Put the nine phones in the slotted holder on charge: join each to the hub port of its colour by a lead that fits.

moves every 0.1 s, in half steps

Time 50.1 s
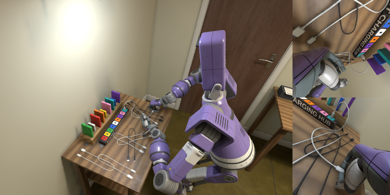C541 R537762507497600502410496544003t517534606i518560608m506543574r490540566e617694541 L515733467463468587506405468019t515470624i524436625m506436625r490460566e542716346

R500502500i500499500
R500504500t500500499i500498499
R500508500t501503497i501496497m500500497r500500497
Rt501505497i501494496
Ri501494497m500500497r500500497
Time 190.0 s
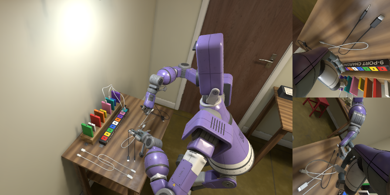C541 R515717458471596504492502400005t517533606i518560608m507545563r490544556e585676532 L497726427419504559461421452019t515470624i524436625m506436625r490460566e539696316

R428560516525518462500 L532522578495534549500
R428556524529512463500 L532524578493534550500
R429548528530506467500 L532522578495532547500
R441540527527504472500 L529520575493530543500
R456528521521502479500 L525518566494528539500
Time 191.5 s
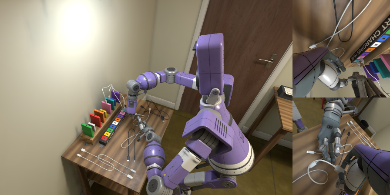C541 R498731467504595532489532406005t517533606i518560608m507545563r490544556e558675511 L506731458457474586491406467019t515470624i524436625m506436625r490460566e533713337

L473490530500506494500
L479490529
L482492526t500497500i500502500m500502500
L488496518t500495500i500505500m500504500
Lm500504500
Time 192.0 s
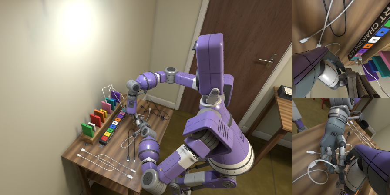C541 R498731467504595532489532406005t517533606i518560608m507545563r490544556e558675511 L502730465458475587489406467013t515467624i524439625m506438625r490460566e527710343

L500500500t500496500i500505500m500505500
Lt500496500i500505500m500505500
Lt500496500i500505500m500505500
Lt500498500i500505500m500505500
Lt500493498i499503499m500503499
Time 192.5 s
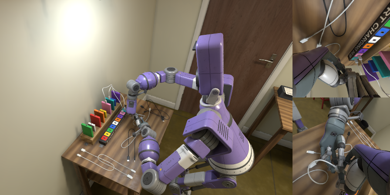C541 R498731467504595532489532406005t517533606i518560608m507545563r490544556e558675511 L502730464458475587489406467005t515465625i525445626m506444626r490460566e527710343

Lt502477490i497510495m499509494r500500497
Lt505464481i496517491m499516490
Lt506462478i496519490m499518489r500500497
Li494519491m501519489r500500497
R500500500 Lt505465480m503515492
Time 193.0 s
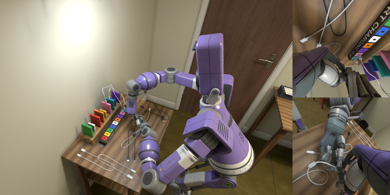C541 R498731466504595532489532406004t517533606i518560608m507545563r490544556e558675511 L502729465458474587489406467000t517459623i527445625m504446624r490460562e527710343

Lt504468483i496519492m502514493r500500497
Lt504464480i491519492m501517491r500499497
Rt503514493i503484492 Lt504464479m500518490
Li491520491r500499497
Lt504464479i498524489
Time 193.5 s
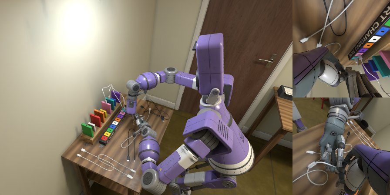C541 R497732466504595532489532406004t517534606i519559609m507545563r490544556e558675511 L502729465458474587489406467000t517459623i523444626m505447624r490458557e527710343

hold
Lr500499499
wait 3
L500500500
hold
hold
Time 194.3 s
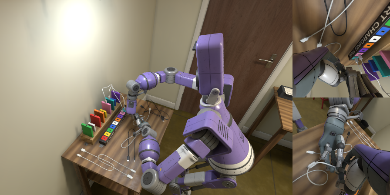C541 R498731466504595532489532406004t517534606i519559609m507545563r490544556e558675511 L502729465458475587489406467000t518459623i523444626m505447624r490457556e527710343

hold
L500500500
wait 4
Ri503484490 Lt502467482i496520490m500515491
Lt500484492i499509495m500504496r500501504
Lt498504500i499495499m501492500r500502508
Lt497512501i497490500m501488502r500501507
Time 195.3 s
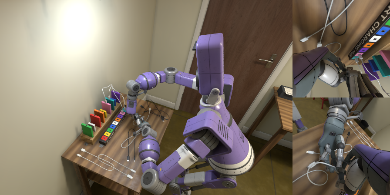C541 R498731466504595532489532406004t517534606i518559608m507545563r490544556e558675511 L502729465458474587489406467001t518460623i525442625m505445623r490459560e527710343

Lt496514502i499491500m501487503r500501506
Lt498511501i499494500m501490502
Lt499504500i499498500m500497500
Lt501500500m500501500
Lt500499500i500501500
hold
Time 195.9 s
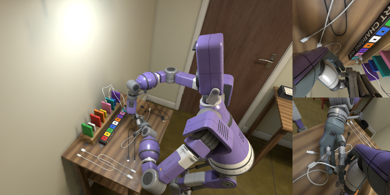C541 R498731467504595532489532406004t518534606i518559608m507545563r490544556e558675511 L502729465458475587489406467023t515472624i523435625m506434626r490460566e527710343

hold
hold
L504502493
L509506481
L515510471
L518510468
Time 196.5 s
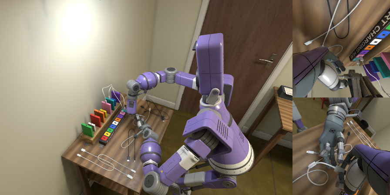C541 R498731466504595532489532406004t518534606i518559608m507545563r490544556e558675511 L504731461458475587489406467023t515472624i523435625m506434626r490460566e529710340

L516506475
L507502490
hold
hold
hold
L498502501500496506500t500498500i500501500m500502499
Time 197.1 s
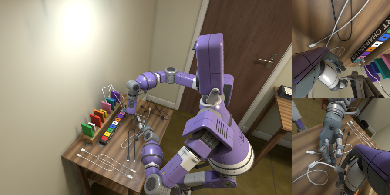C541 R498731467504595532489532406004t518534606i518559608m507545563r490544556e558675511 L506731458458475587489406467023t515472624i523435625m506434626r490460566e531710337

L499502502498494515500t501490498i500504499m500506498r500500498
L498504507496490522500t500497499i500501499m500502499r500500501
L494502510494490524500t500502500i500500501m500499500r500500501
L490500515497492518500i500498501r500500501
L485496521499496511500t500503501m500499501
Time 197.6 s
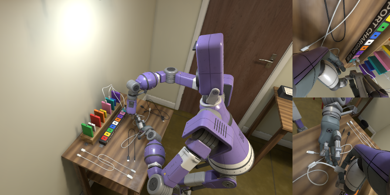C541 R498731467504595532489532406004t518534606i518559608m507545563r490544556e558675511 L505731460457470585506405470019t515470624i524436626m506436625r490460566e535716341

L482494524
L484492523t500498501i500503500m500502501
L490494515t500495500i500505500m500505500
Lt500495500i500505500m500506500
L500500500t500495500i500506500m500506500
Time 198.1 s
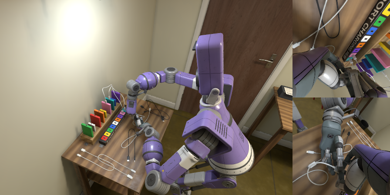C541 R498731467504595532489532406004t518534606i518559608m507545563r490544556e558675511 L501730465456469585508405470012t515467624i524440626m506440626r490460566e532717345

Lt500496500i500506500m500506500
Lt500496500i500506500m500506500
Lt500499500i500506500m500501499
Lt501491497i499504498m500505497
Lt503476490i497511495m499512493r500500497
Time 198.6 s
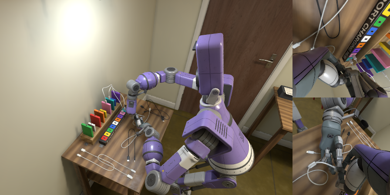C541 R498731466504595532489532406004t518534606i518558608m507545563r490544556e558675511 L502730465456470585508405470005t515465625i524446626m506444626r490460566e532717345

Lt505463480i496517490m498518489
Lt505461478i496520490m498520488r500500497
Lr500500497
Lr500500497
Li496521490r500500497
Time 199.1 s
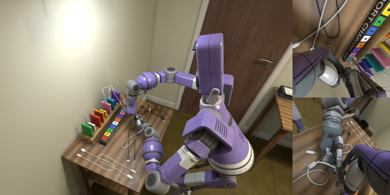C541 R498732467504595532489532406004t518534606i518559608m507545563r490544556e558675511 L501730465456470585508405470002t514462624i521445625m506445625r490460561e532717345

Lt507463479r500499497
Rt500514492
Lr500499497
hold
Rt501511495i503488493
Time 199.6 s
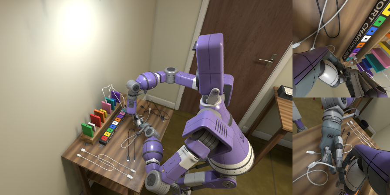C541 R498731466504595532489532406003t517534606i518559608m507545563r490544556e558675511 L501730465457470585508405470002t515462624i525446625m506445625r490458557e532717345

Rt501504498i501495498 Lr500499499
Rt500499500i499500500
Rt500498500i498501500
Rt500498500i499501499
Rt500497500i499502499
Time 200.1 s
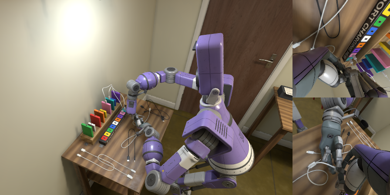C541 R498731466504595532489532406007t517532606i519561608m507545563r490544556e558675511 L501730465456470585508405470001t516462624i525446625m506445625r490458556e532717345

Rt500494500i499506499m500499502r500499502
Rt499494500i498509500m500499506r500499505
Rt500496500m500498507r500499505
Rt500499500i500503500m500499507r500499505
Ri500499500m500500505r500499505
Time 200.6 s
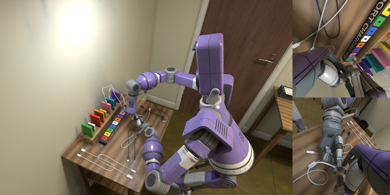C541 R498731467504595532489532406017t517525606i517570608m507543570r490542561e558675511 L501730465456469585508405470001t516462624i525446625m506445625r490458556e532717345

Rm500501504r500498504
Rr500499503
hold
R500498500
R493488498
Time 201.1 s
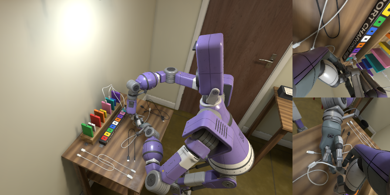C541 R498731467504595532489532406016t517525606i517568608m507544574r490541566e558675511 L501730465456469585508405470001t516462624i525446625m506445625r490458556e532717345

R487478497
R488468510
R495464526 L500500500499498498500i493521489m498520489r500499500
R507458556498504501500 L497500503504496491500
R522460579494510502500 L492502508509492481500
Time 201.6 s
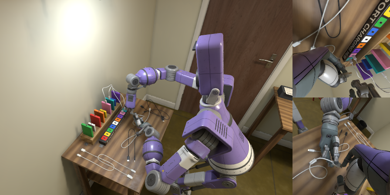C541 R497722474504595531487531406016t517525606i517568608m507544574r490541566e559672513 L501730465454470583505405468001t516462624i525446625m507445625r490457556e532717345

R548482590489522505500e582498577 L487502512517488470500
R570508593484532509500e612512589 L485502514520484461500
R584524593480538510500e635520587 L482502518522480454500
R586528590477538508500e640520571 L480502518524478452500
R584526591479538508500e644512555 L478500517527478449500
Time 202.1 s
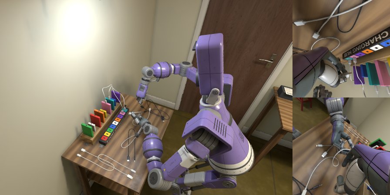C541 R515725496503599514459515410016t517525606i517568608m507544574r490541566e587674533 L496731468431477569478416450001t516462624i525446625m507445625r490457556e536723351

R583528587479536508500e637506538 L478500517527478449500
R580526586482536509500e630498526 L478500519525478449500
R574524579481534507500e616490515 L478500519525478449500
R559518562485526506500 L478500519525480449500
R542514546489518505500 L476500517525480449500
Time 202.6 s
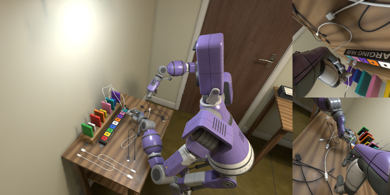C541 R533731515498600499435498424016t517525606i517568608m507544574r490541566e618673539 L489732472414498551458446427001t516462624i525446625m507445625r490457556e541728361

R524510525494510502500 L474498518525478449500
L476498517526478451500
R500500500 L476498517526478451500e521514546
L473500516526480451500e517512547
L473502516524480454500e508506542
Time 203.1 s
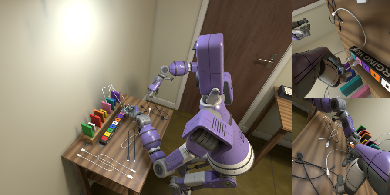C541 R535732517498600497432497426016t517525606i517568608m507544574r490541566e622672539 L482733476411527537458485411001t516462624i525446625m507445625r490457556e545731372

L473512516522484459500e494496529
L473526514515488473500e488492518
L474542511506494486500
L480548510501498496500t507462478i494522488m498519489
L482542509
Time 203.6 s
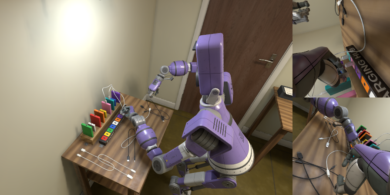C541 R534732517498600497433497426016t517525606i517568608m507544574r490541566e622672539 L476742479415540534463500407001t516462624i524446625m506445625r490457556e543730377

L489526505
hold
hold
hold
L500500500503504503500
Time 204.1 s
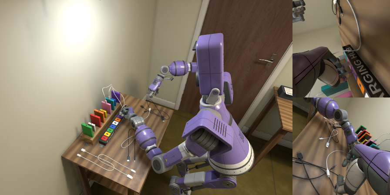C541 R534732517498600497433497426016t517525606i517568608m507544574r490541566e622672539 L475744480414539534463499407001t516462624i523445625m506445625r490457556e542730377

L500502500506506507500
L498502499507506509500
L498504499504506507500
L498504501t506463479
L500508500501502502500
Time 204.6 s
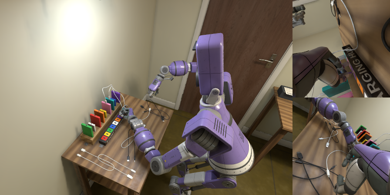C541 R534732517498600497433497426016t517525606i517568608m507544574r490541566e622672539 L475745480414533539459501409001t516462624i523445625m506445625r490457556e540729374

L500508500
L501512498
L503508497
L507506496
L508502498499500496500
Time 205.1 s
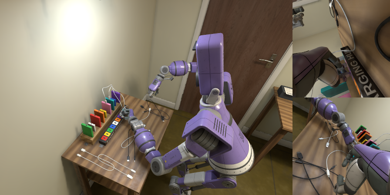C541 R534732517498600497433497426016t517525606i517568608m507544574r490541566e622672539 L476746479414533539459501409001t516462624i523445625m506445625r490457556e541729374

L504502499497500488500
L494500502491500476500
L488500503486500466500
L490500503489500474500
hold
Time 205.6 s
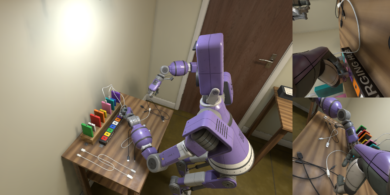C541 R534732517498600497433497426016t517525606i517568608m507544574r490541566e622672539 L474746480422551536459502409001t515462624i523445625m506445625r490457556e535725376

L500504500497500497500
hold
hold
L499508498t506461477i495524487m499519489
L498512499t506459475i495525486m498520488
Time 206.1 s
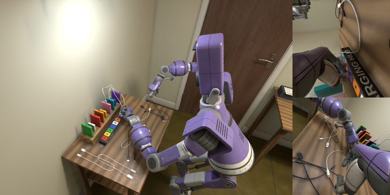C541 R535732517498600497433497426016t517525606i517568608m507544574r490541566e622672539 L474747480422552536459502409001t515462624i523446625m505445625r490457556e534725376

L497516497m499521488
L497518497t507459475
L496522495
L496522495
hold
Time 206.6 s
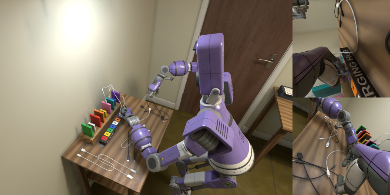C541 R535732517498600497433497426016t517525606i517568608m507544574r490541566e622672539 L474748480422551537459503409001t514462624i523446625m506445626r490457556e534725376

hold
L496518495
L496520495
hold
Lt506468484i496519491m499516491
L496512495t502488496i499507497m500506497
L496506495t500501500i500499500m499500500
L496502495m497499500
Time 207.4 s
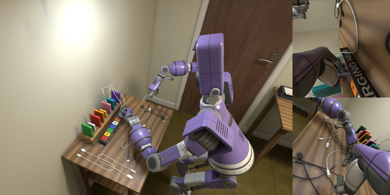C541 R535732517498600497433497426016t517525606i517568608m507544574r490541566e622672539 L474748480423552536459502409003t514463624i524444626m507444626r490457556e534725376

L497498497t500502500i499499500m499499500
Lt500502500i500499500m499498500
L497496497t500505500i500496499m499495499r500501501
L507492494t501505500i500495499m500494499r500502505e511508495
L520486488t501503500i500495499r500503507
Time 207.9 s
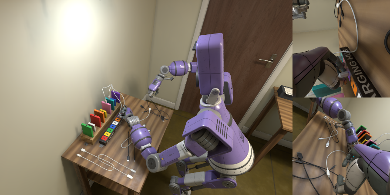C541 R534732517498600497433497426016t517525606i517568608m507544574r490541566e622672539 L474747479422552536459502409014t514468624i524439625m505438625r490458558e535725375

L527482478i500498500m501499500r500502507
L528478465r500501505
L530472444i500501500
L533466426m500501500
L534462414i500501500r500500501
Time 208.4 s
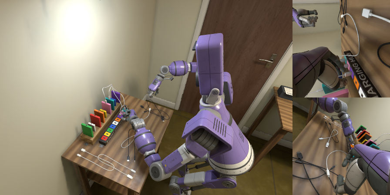C541 R534732517498600497433497426016t517525606i517568608m507544574r490541566e622673539 L482741467422552536459502409016t515469624i524437625m506437625r490460565e539728364

L533464416
L524470431
L518478447
L511488472
L503496489
